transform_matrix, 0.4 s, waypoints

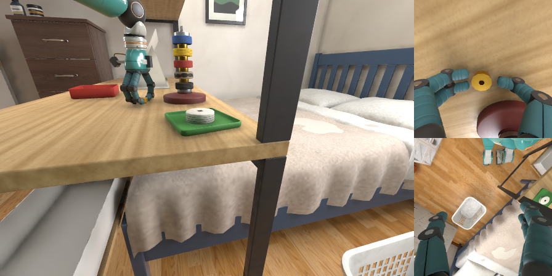R 335 -161 363, 0 0 -100, 0 100 0, 126, tips 0 -75 146, 12 74 147, -12 74 147. L 500 517 2, -1 0 -100, 92 40 -1, 44, tips 0 31 130, 12 -30 131, -12 -30 131. Base. Head 34 23. Camera 167 52 107, 76 52 -39, 56 -83 0
right matrix: -1.000 0.000 0.000 0.335 0.000 1.000 0.000 -0.161 0.000 0.000 -1.000 0.363; gripper: 0.126; thumb: 0.000 -0.075 0.146; index: 0.012 0.074 0.147; middle: -0.012 0.074 0.147
left matrix: -0.400 0.916 -0.010 0.500 0.917 0.400 0.002 0.517 0.006 -0.008 -1.000 0.002; gripper: 0.044; thumb: 0.000 0.031 0.130; index: 0.012 -0.030 0.131; middle: -0.012 -0.030 0.131
base: 0.000 0.000 0.000
head: 0.594 0.398

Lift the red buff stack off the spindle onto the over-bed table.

left matrix: -0.364 0.917 0.164 0.579 0.826 0.399 -0.398 0.485 -0.430 -0.010 -0.903 0.132; index: 0.012 -0.031 0.131; middle: -0.012 -0.029 0.131
head: 0.592 0.397
